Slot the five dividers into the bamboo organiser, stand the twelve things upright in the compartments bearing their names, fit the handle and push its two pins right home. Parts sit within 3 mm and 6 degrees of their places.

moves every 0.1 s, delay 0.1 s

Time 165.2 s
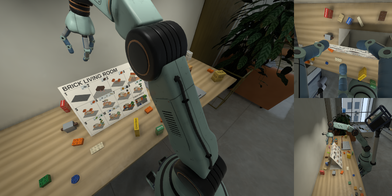C549 R429557360463593494592537514062t500461647i533519647m467519647e505529301 E464549

B499465500
B500463500
B500462500
B499463500
B499463500
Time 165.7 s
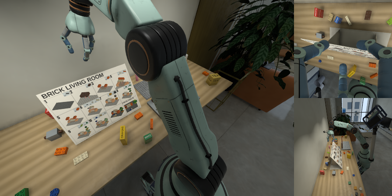C549 R429557360463593494592537514062t500461647i533519647m467519647e504529301 E464549

B499464500
B500465500
B500466500
B499467501
B499469501
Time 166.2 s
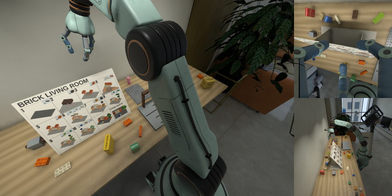C549 R429557360463593494592537514062t500461647i533519647m467519647e504529301 E464549

B500473500
B500477500
B500480500
B499483500
B499487500
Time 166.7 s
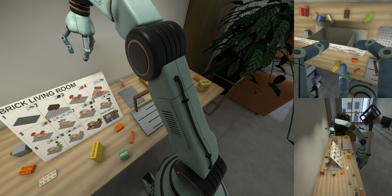C549 R429557360463593494592537514062t500461647i533519647m467519647e505529302 E464549

B500491500
B500495500
hold
hold
hold
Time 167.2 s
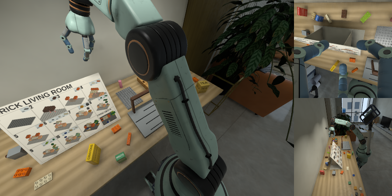C549 R429557360463593494592537514062t500461647i533519647m467519647e506529302 E464549

hold
hold
R506505492500495500500t500499500i501501500m499500500
R513511481500489500500
R520514471500483500500
R524518466500479500500
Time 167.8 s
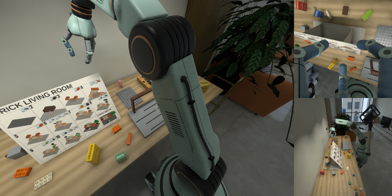C549 R432559356464593491590537521063t500460647i534520647m466519647e510525298 E464549

R526521464500477500500
R526522462500476500500
R526521462500476499500
R526522462499476499500
R524522462499476499500
